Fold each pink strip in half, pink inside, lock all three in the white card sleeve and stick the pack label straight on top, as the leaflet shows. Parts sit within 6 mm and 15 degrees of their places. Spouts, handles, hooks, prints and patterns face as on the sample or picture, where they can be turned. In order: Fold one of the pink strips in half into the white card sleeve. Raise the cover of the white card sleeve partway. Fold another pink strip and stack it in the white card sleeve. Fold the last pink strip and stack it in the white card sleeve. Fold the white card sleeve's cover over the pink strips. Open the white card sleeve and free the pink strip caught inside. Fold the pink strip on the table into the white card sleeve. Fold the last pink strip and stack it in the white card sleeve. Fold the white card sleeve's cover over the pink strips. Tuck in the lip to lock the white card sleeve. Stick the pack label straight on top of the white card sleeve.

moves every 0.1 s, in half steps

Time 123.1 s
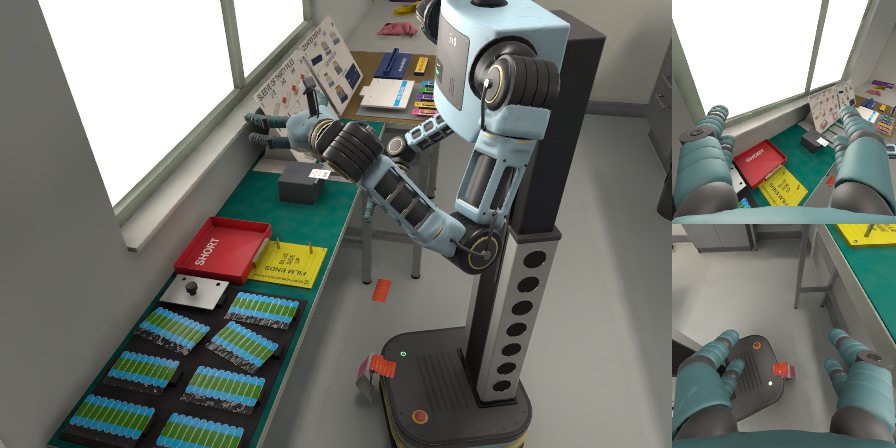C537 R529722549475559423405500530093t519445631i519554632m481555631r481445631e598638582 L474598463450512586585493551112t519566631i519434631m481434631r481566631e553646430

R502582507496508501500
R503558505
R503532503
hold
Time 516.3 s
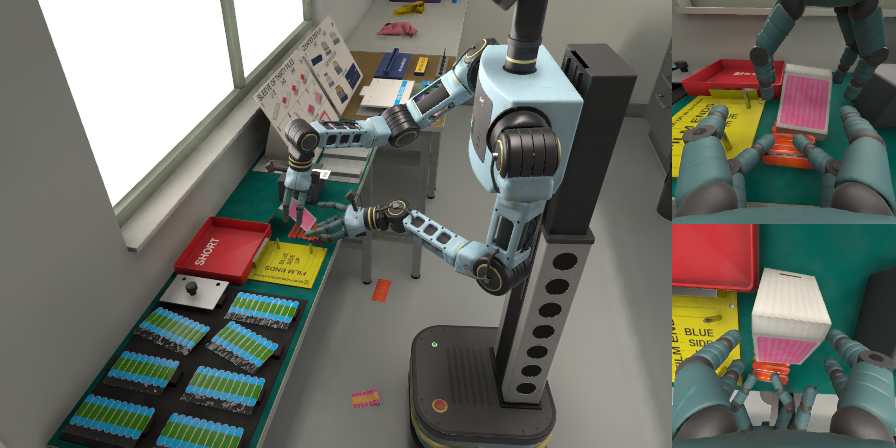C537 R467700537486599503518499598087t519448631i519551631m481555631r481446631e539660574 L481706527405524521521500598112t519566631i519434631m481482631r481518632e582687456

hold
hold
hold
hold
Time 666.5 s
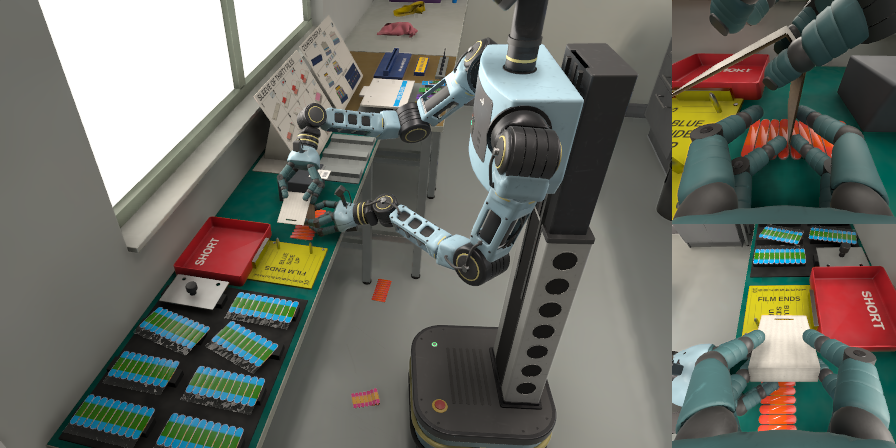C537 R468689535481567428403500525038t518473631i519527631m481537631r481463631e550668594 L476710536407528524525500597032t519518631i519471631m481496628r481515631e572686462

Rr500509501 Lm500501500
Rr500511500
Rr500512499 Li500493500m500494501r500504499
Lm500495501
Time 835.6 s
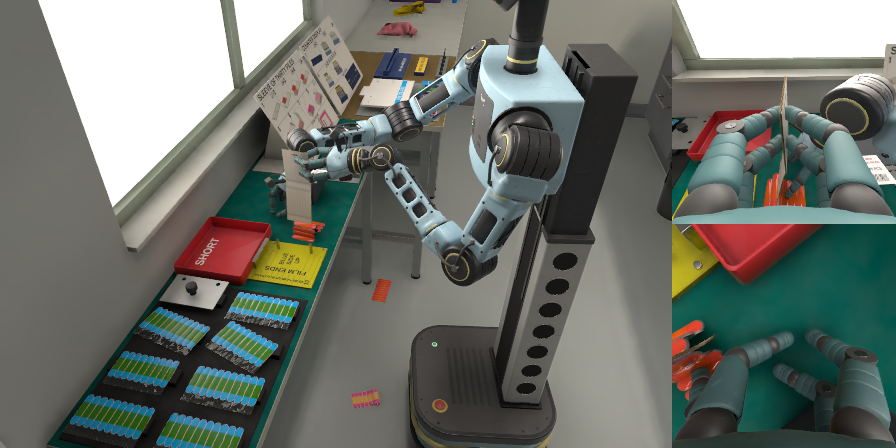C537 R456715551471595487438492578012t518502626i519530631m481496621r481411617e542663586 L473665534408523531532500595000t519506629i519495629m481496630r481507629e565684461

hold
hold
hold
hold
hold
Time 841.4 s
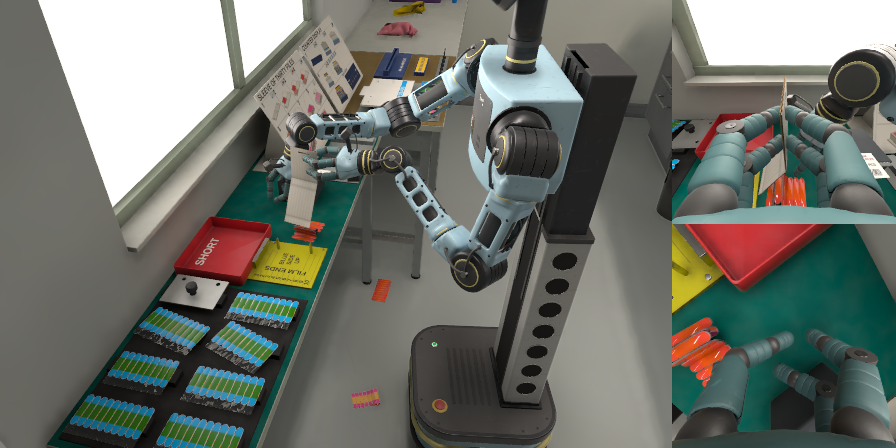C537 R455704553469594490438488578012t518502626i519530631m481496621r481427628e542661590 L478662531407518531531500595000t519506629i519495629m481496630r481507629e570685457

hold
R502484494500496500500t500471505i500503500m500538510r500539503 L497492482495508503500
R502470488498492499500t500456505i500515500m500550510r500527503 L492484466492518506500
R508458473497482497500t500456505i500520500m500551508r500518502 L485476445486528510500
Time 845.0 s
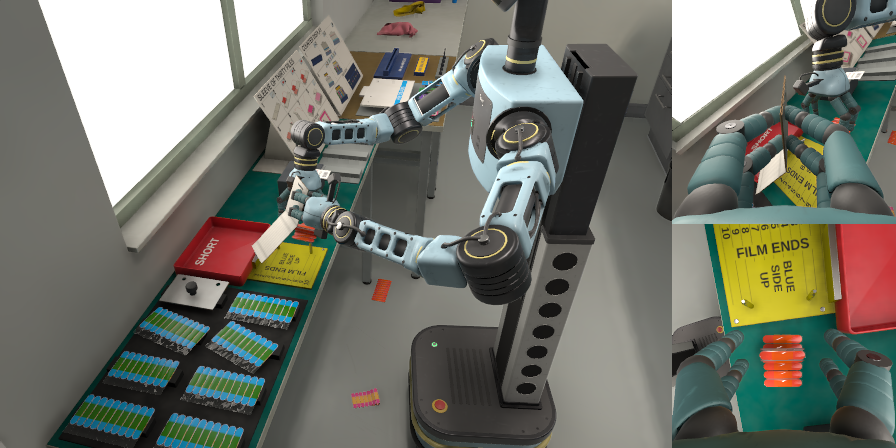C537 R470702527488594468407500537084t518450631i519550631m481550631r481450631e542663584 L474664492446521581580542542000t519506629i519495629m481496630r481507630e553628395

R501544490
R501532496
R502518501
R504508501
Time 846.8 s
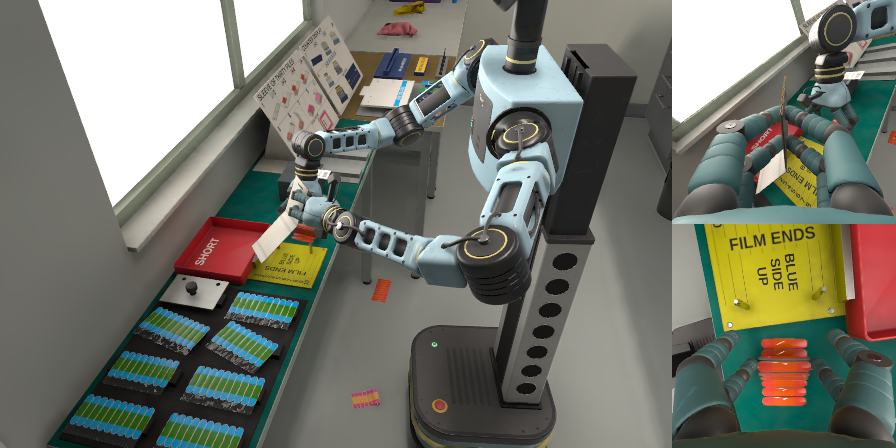C537 R470708526487594468407500537092t518446631i519554632m481539632r481461632e543664583 L474664492446521581580542542000t519506629i519495629m481496630r481507630e553628395

R501482502
R503464503
R504442507501496502500e486482512
R505432510502488501500
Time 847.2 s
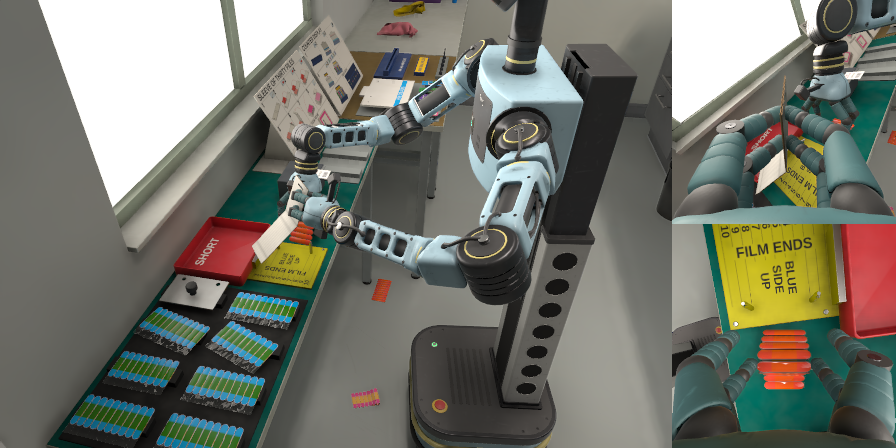C537 R470702527487594469407499536092t518446631i519554632m481539632r481461632e542663583 L474664492446521581580542542000t519506629i519495629m481496630r481507630e553628395

R510428516503476503500
R515432519505464504500
R518440522509456505500
R518450522511452503500
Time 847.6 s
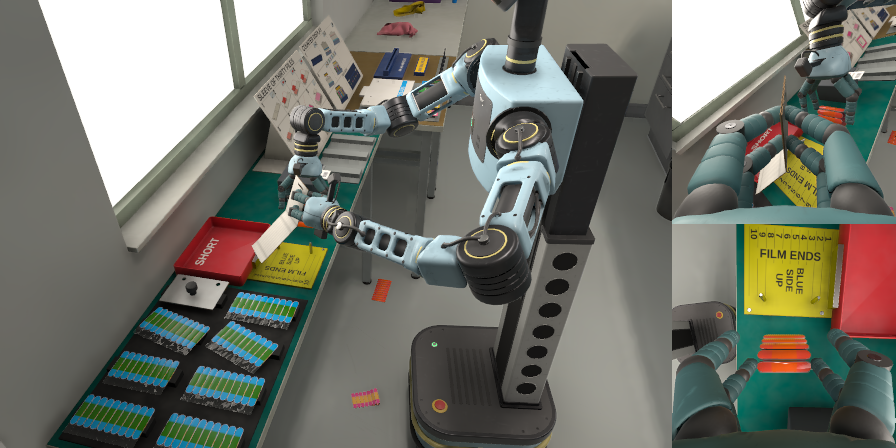C537 R472692529490595470402497520092t518446631i519554632m481539632r481461632e539659587 L474664492446521581580542542000t519506629i519495629m481496630r481507630e553628395

R520456523510450503500
R520460525510450503500
R521464527509452505500
R521466527509452505500
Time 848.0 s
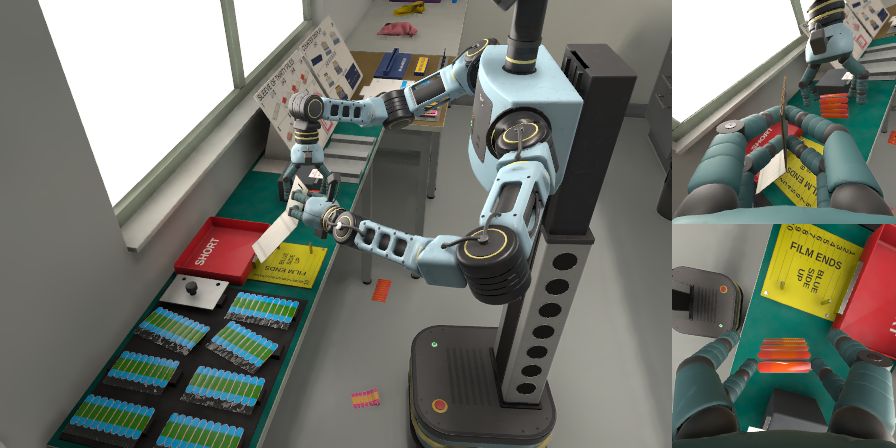C537 R476685534497596474401493488092t518446631i519554632m481539632r481461632e537655590 L474664492446521581580542542000t519506629i519495629m481496630r481507630e553628395

R523470528509452505500
R525474528509450505500
R525476528509450505500e492468533
R524478530511452505500e491456543
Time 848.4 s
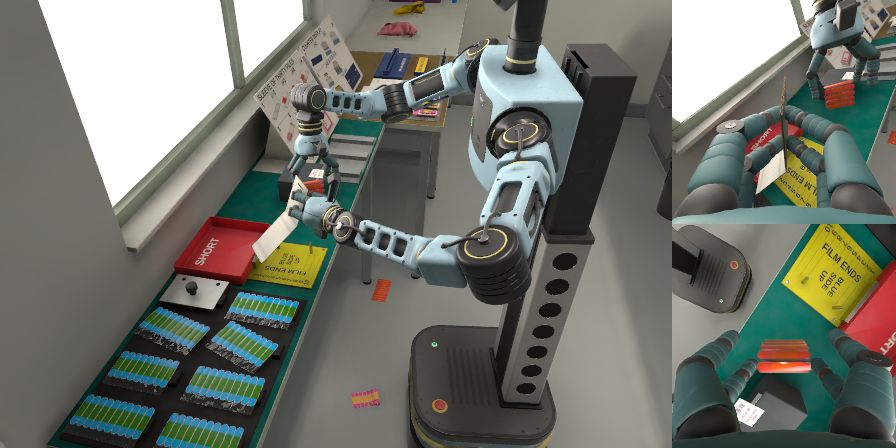C537 R479680538500598479409492460092t518446631i519554632m481539632r481461632e537652594 L474664492446521581580542542000t519506629i519495629m481496630r481507630e553628395

R524478532511452503500e491452543
R525480535510452503500e494454542
R527482535510452503500e499460539
R525482535509452505500e502464536
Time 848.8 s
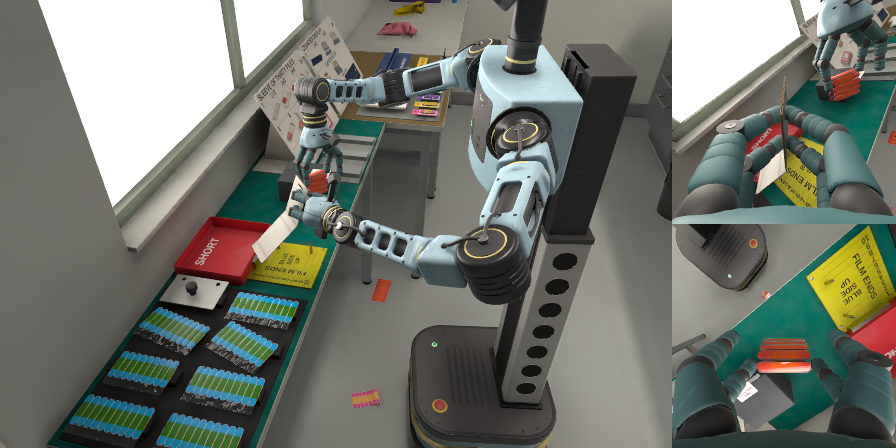C537 R483677544503599485424493436092t518446631i519554632m481539632r481461632e536645601 L474664492446521581580542542000t519506629i519495629m481496630r481507630e553628395

R526482533509450505500e502462534
R526484533510450503500e503464532
R525484535510452503500e505464533
R525484535510452503500e507462533
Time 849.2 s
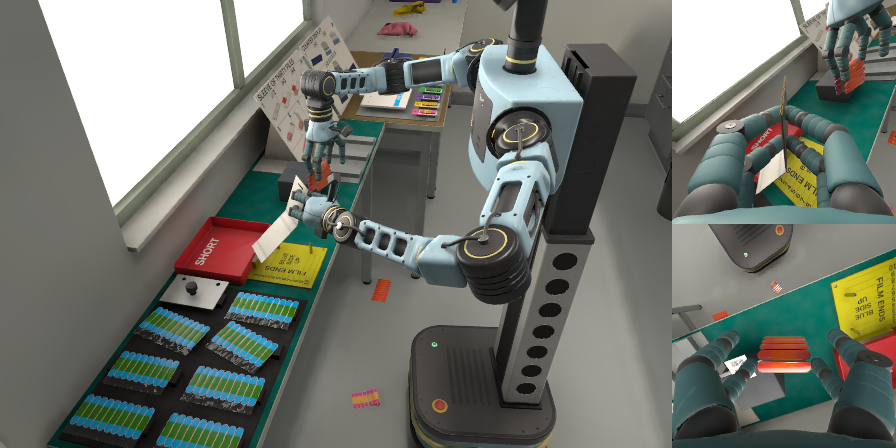C537 R487675550504600492446495416092t518446631i519554632m481539632r481461632e536639607 L474664492446521581580542542000t519506629i519495629m481496630r481507630e553628395

R524482537509452505500e509468532
R522484536509452505500e510474528
R521484534509456505500e509478524
R518486529508462502500e507478519
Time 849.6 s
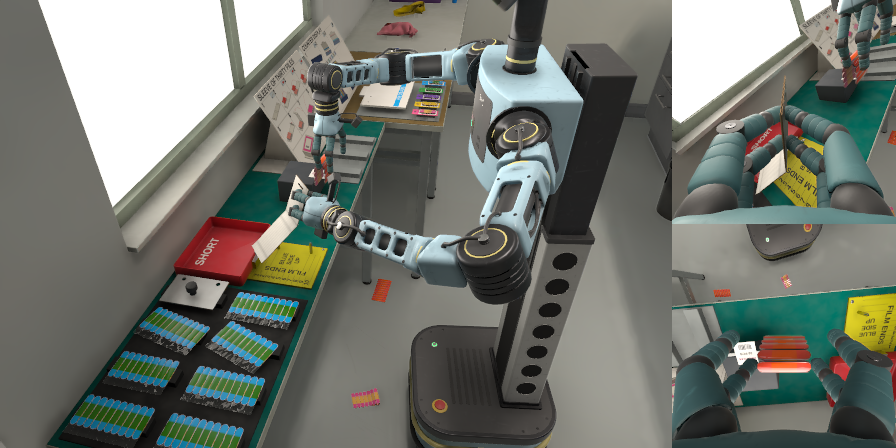C537 R491672555502600498470498405092t518446631i519554632m481539632r481461632e538634613 L474664492446521581580542542000t519506629i519495629m481496630r481507630e553628395

R513490519506474502500e506484514
hold
hold
hold
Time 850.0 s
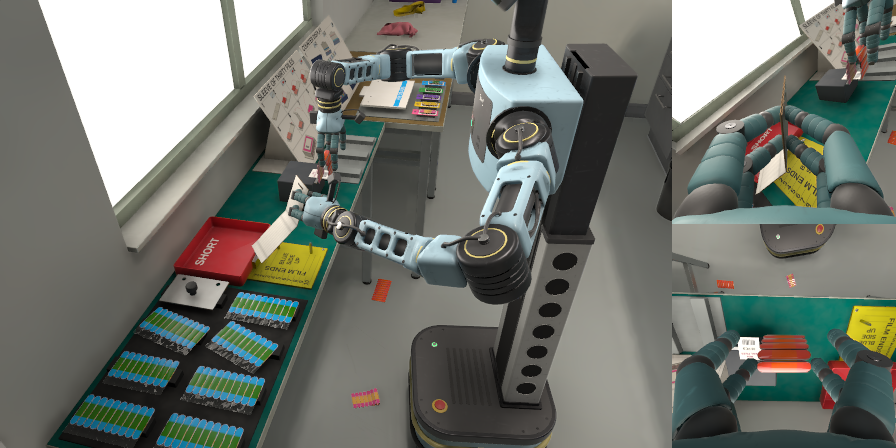C537 R492671557501600500478500402092t518446631i519554632m481539632r481461632e539632615 L474664492446521581580542542000t519506629i519495629m481496630r481507630e553628395

hold
L501504517499506504500
L498512535498514508500
L493520556496524513500
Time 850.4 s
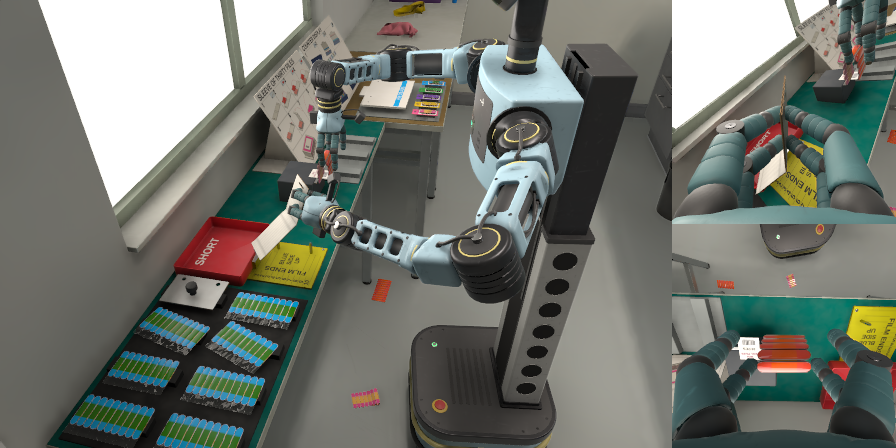C537 R492671557501600500478500402092t518446631i519554632m481539632r481461632e539632615 L473665496449521584581545538000t519506629i519495629m481496630r481507630e551628396

L491526570495530517500
L490530581492534519500
L491530585492536520500
L491532585492536520500
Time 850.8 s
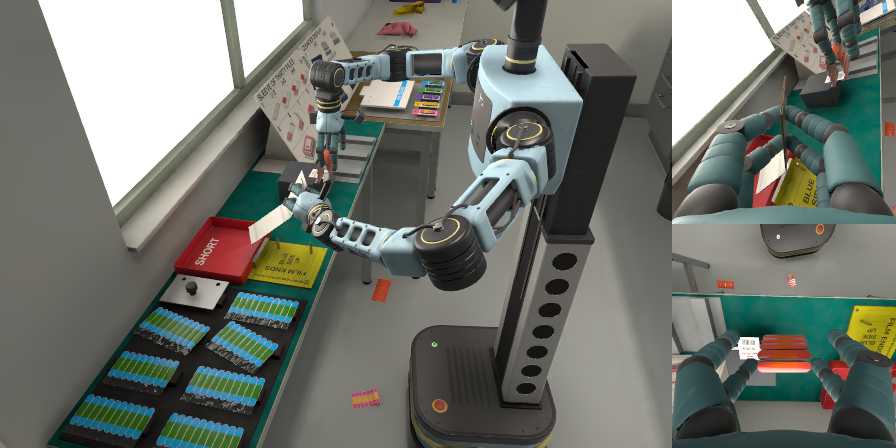C537 R492671557502600500478500402092t518446631i519554632m481539632r481461632e539632615 L472670509464519591581555520000t519506629i519495629m481496630r481507630e539630404

L489532584492536520500
L489532584492534520500
L489530584492534520500
L489530584492536520500
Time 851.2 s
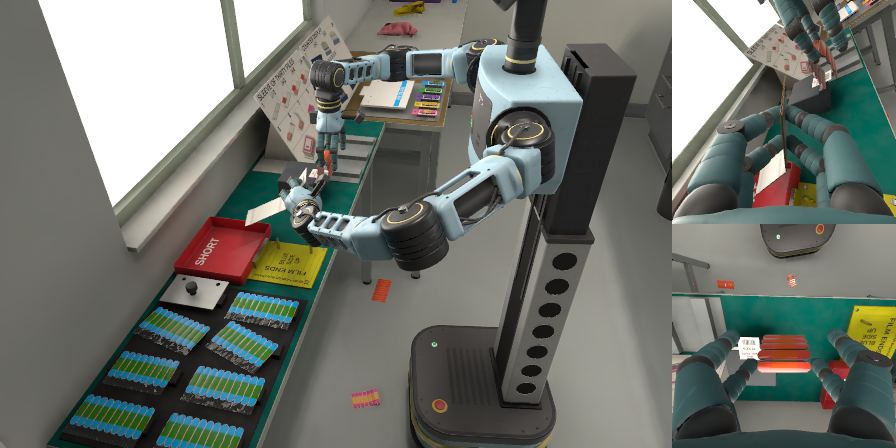C537 R492671557502600500478500402092t518446631i519554632m481539632r481461632e539632615 L470676523482520596576565502000t519506629i519495629m481496630r481507630e527631417

L490532583492536520500
L489536576494532519500
L493544565497526518500
L496552547498518514500
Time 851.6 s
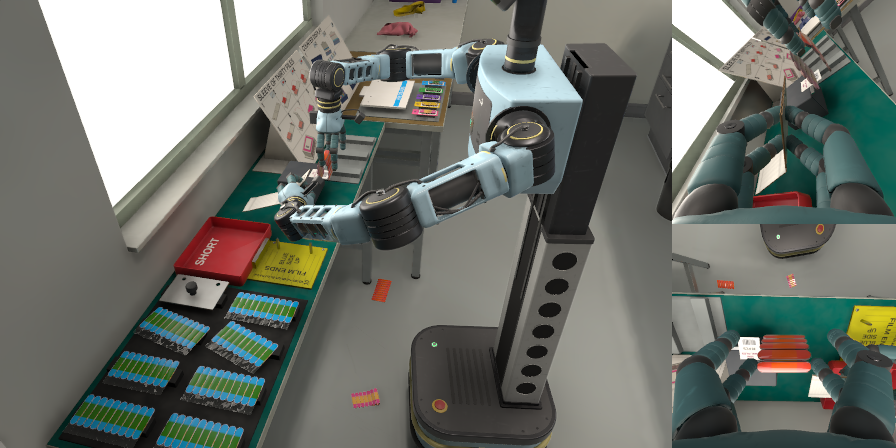C537 R492671557502600500478500402092t518446631i519554632m481539632r481461632e539632615 L468682535496521598569572487000t519506629i519495629m481496630r481507630e520634434

L500556529501510511500
L502558515504504507500
L505558506
L504550501503500503500
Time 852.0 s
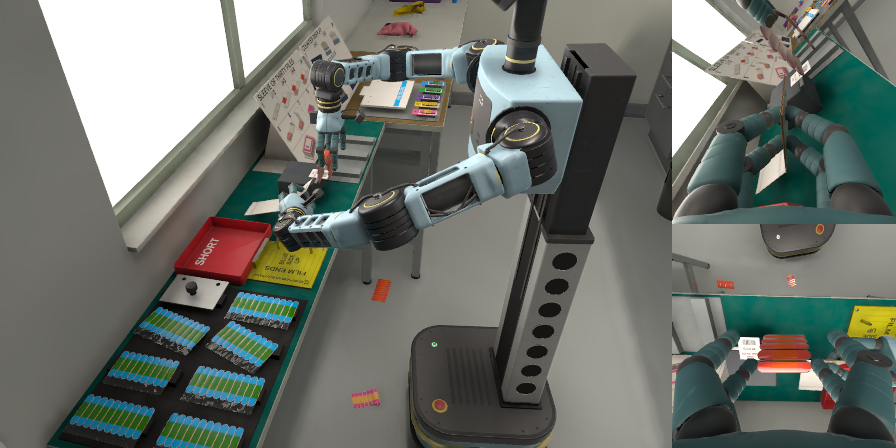C537 R492671557502600500478500402092t518446631i519554632m481539632r481461632e539632615 L468692539500519598564575485000t519506629i519495629m481496630r481507630e519642442

L504542499503500503500
L504532499
L504526499501498502500
L502516499
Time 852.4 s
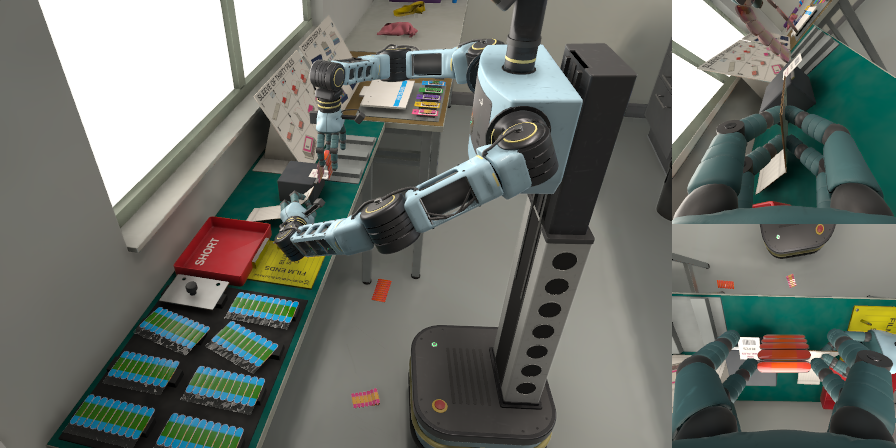C537 R492671557502600500478500402092t518446631i519554632m481539632r481461632e539632615 L468698539500518598563576486000t519506629i519495629m481496630r481507630e521646446

L502508499499500502500
hold
hold
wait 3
L503496497
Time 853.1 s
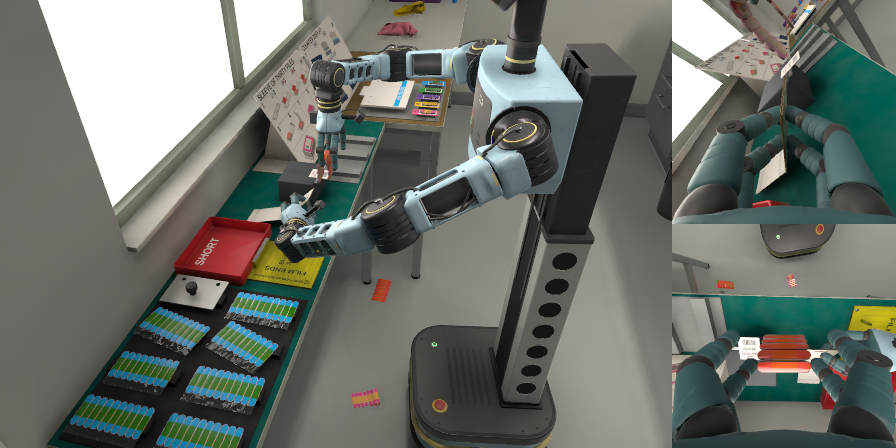C537 R492671557502600500478500402092t518446631i519554632m481539632r481461632e539632615 L468699539500518598563577486000t519506629i519495629m481496630r481507630e521647447

hold
hold
hold
L502502499
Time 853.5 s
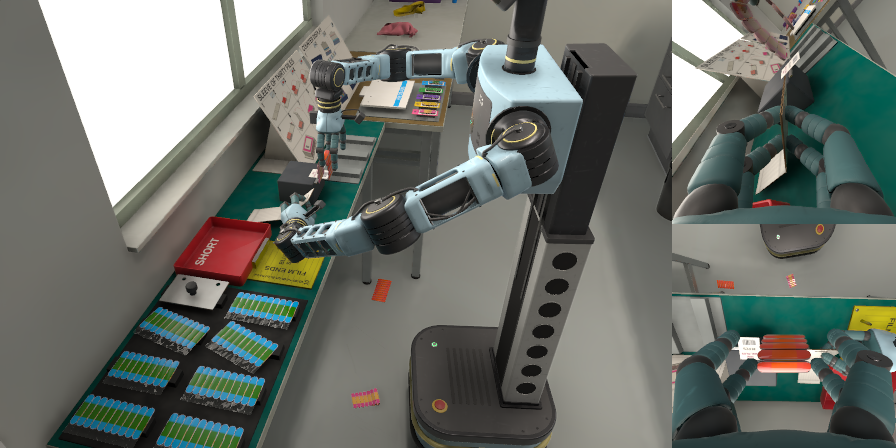C537 R492671557502600500478500402092t518446631i519554632m481539632r481461632e539632615 L468699538500518598563577486000t519506629i519495629m481496630r481507630e521647446

L502506499
L504510501
L504512501
hold
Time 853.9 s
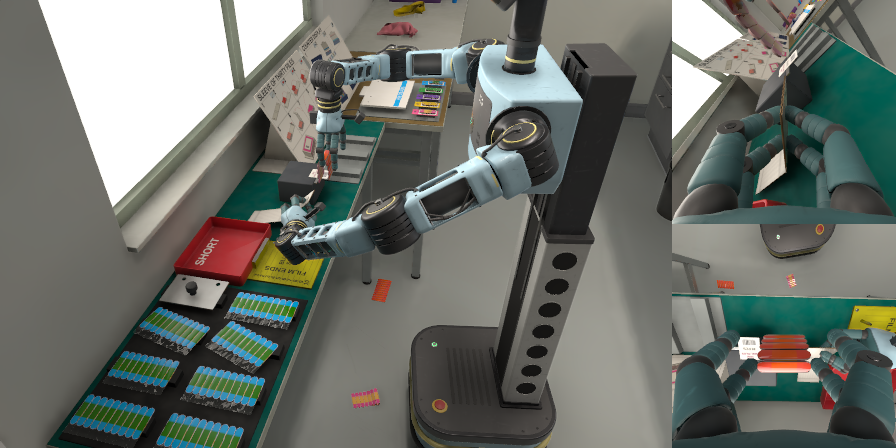C537 R492671557502600500478500402092t518446631i519554632m481539632r481461632e539632615 L468701538500518598563577486000t519506629i519495629m481496630r481507630e521648447

hold
hold
hold
Lt500486493i499524485m499521487r499478488
Lt500499500i500499500m500501500r500501500
